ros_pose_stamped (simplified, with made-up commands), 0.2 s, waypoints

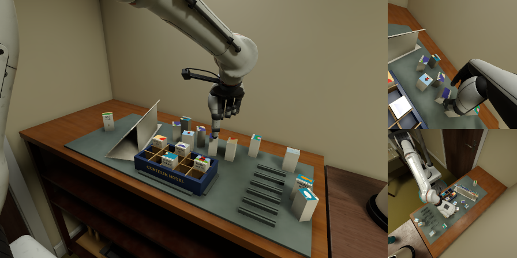R 683 -52 113, 0 0 -100, 92 39 0, 28, tips 21 32 177, 21 101 178, 9 61 105, -14 57 93, -30 55 85. Base. Camera 80 -277 436, 79 40 -46, 47 -88 5
pose: {position: {x: 0.6832, y: -0.0517, z: 0.1133}, orientation: {x: 0.552, y: 0.834, z: 0.000, w: 0.001}}
gripper: {position: 0.0278}
thumb: {thumb_x: 0.0215, thumb_y: 0.0321, thumb_z: 0.1767}
index: {index_x: 0.0214, index_y: 0.1009, index_z: 0.1781}
middle: {middle_x: 0.0089, middle_y: 0.0615, middle_z: 0.1050}
ring: {ring_x: -0.0141, ring_y: 0.0572, ring_z: 0.0934}
little: {little_x: -0.0303, little_y: 0.0554, little_z: 0.0846}
base: {forward: 0.0000, left: 0.0000, turn_left: 0.000}

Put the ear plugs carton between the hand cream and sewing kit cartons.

pose: {position: {x: 0.6821, y: -0.0510, z: 0.1033}, orientation: {x: 0.552, y: 0.834, z: 0.000, w: 0.002}}
gripper: {position: 0.0283}
thumb: {thumb_x: 0.0216, thumb_y: 0.0319, thumb_z: 0.1767}
index: {index_x: 0.0212, index_y: 0.1002, index_z: 0.1780}
middle: {middle_x: 0.0088, middle_y: 0.0617, middle_z: 0.1049}
ring: {ring_x: -0.0141, ring_y: 0.0573, ring_z: 0.0935}
little: {little_x: -0.0308, little_y: 0.0562, little_z: 0.0838}
base: {forward: 0.0000, left: -0.0001, turn_left: 0.000}
